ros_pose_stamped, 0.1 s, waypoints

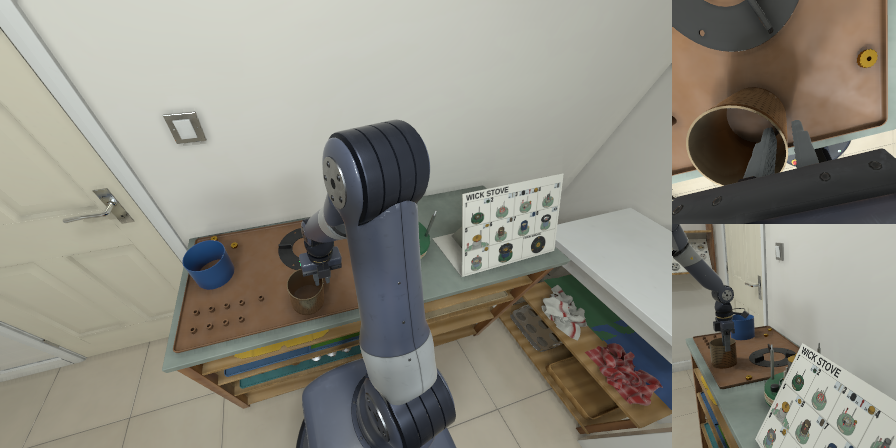R 416 64 97, -1 0 -100, 0 -100 0, 22. Base. Head -16 45. Camera 19 132 747, 68 -19 -71, -27 -96 0
pose: {position: {x: 0.4160, y: 0.0640, z: 0.0974}, orientation: {x: 1.000, y: -0.002, z: -0.004, w: 0.001}}
gripper: {position: 0.0218}
base: {forward: 0.0000, left: 0.0000, turn_left: 0.000}
head: {pan: -0.274, tilt: 0.790}

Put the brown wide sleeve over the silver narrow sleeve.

pose: {position: {x: 0.4160, y: 0.0632, z: 0.0970}, orientation: {x: 1.000, y: -0.005, z: 0.003, w: 0.001}}
gripper: {position: 0.0000}
base: {forward: -0.0001, left: -0.0002, turn_left: 0.000}
head: {pan: -0.267, tilt: 0.791}
